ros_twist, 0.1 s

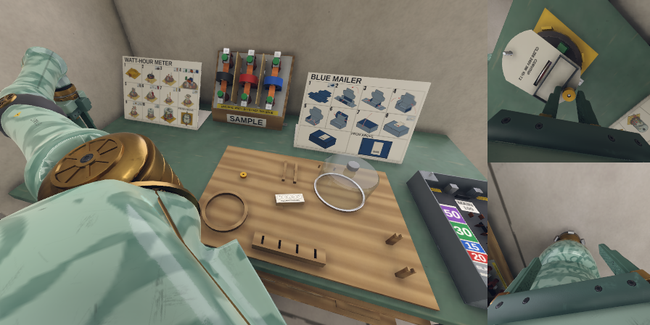R 167 -253 440, -1 0 -100, -63 -78 0, 110. L -67 815 1004, 0 0 -100, 39 92 0, 30. Base. Head 58 44. Camera 112 70 1369, 38 61 -69, 85 -52 0

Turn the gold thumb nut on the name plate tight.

right_twist: {linear: {x: 0.000, y: 0.000, z: 0.000}, angular: {x: 0.00, y: 0.00, z: 0.00}}
right_gripper: {position: 0.110}
left_twist: {linear: {x: 0.002, y: 0.002, z: 0.003}, angular: {x: -0.07, y: -0.02, z: 1.78}}
left_gripper: {position: 0.030}
cmd_vel: {linear: {x: 0.000, y: 0.000}, angular: {z: 0.00}}
head: {pan: 0.00, tilt: 0.00}
